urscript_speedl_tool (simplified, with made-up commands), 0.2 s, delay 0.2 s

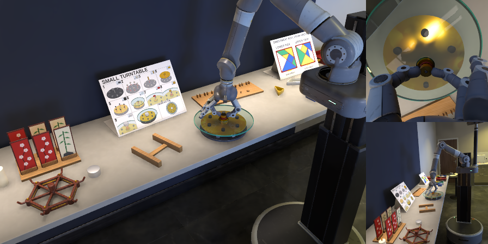R 169 892 1488, -6 100 1, -98 -6 18, 22, tips 0 -26 158, 30 107 170, 0 20 159, -30 107 170. Base. Camera 972, -2 53 85, 100 4 0

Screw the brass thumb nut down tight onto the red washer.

speedl(in_tool([-0.004, 0.000, 0.000, 0.00, -0.13, 2.06]), a=5)
rq_move(242)
set_thumb([0.000, 0.000, 0.000])
set_index([0.000, -0.010, 0.006])
set_middle([0.000, 0.000, 0.000])
set_ring([0.000, 0.000, 0.000])
set_base([0.000, 0.000, 0.00])
